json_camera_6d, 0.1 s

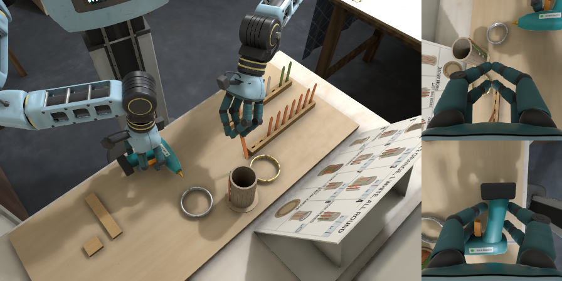R -164 46 833, -12 61 78, -57 -69 45, 29, tips 19 -15 131, 19 31 131, -19 28 131, -19 -34 131. L 60 -22 782, -19 92 35, -67 -38 64, 0, tips 19 6 130, 19 -7 130, -19 -7 131, -19 8 131. Base. Camera 777, -3 -57 -82
{"right": {"position": [-0.164, 0.046, 0.833], "rotation": [-0.816, 0.387, -0.430, -0.566, -0.689, 0.453], "gripper": 0.029, "thumb": [0.019, -0.015, 0.131], "index": [0.019, 0.031, 0.131], "middle": [-0.019, 0.028, 0.131], "ring": [-0.019, -0.034, 0.131]}, "left": {"position": [0.060, -0.022, 0.782], "rotation": [-0.719, 0.108, -0.687, -0.668, -0.382, 0.639], "gripper": 0.000, "thumb": [0.019, 0.006, 0.130], "index": [0.019, -0.007, 0.130], "middle": [-0.019, -0.007, 0.131], "ring": [-0.019, 0.008, 0.131]}, "base": [0.000, 0.000, 0.000]}

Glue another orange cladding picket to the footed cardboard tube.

{"right": {"position": [-0.163, 0.045, 0.833], "rotation": [-0.816, 0.387, -0.429, -0.566, -0.689, 0.453], "gripper": 0.014, "thumb": [0.019, -0.010, 0.130], "index": [0.018, 0.024, 0.130], "middle": [-0.020, 0.020, 0.130], "ring": [-0.020, -0.029, 0.130]}, "left": {"position": [0.054, -0.012, 0.778], "rotation": [-0.719, 0.108, -0.687, -0.668, -0.382, 0.639], "gripper": 0.000, "thumb": [0.019, 0.004, 0.129], "index": [0.019, -0.004, 0.129], "middle": [-0.019, -0.003, 0.129], "ring": [-0.019, 0.003, 0.129]}, "base": [0.000, 0.000, 0.000]}
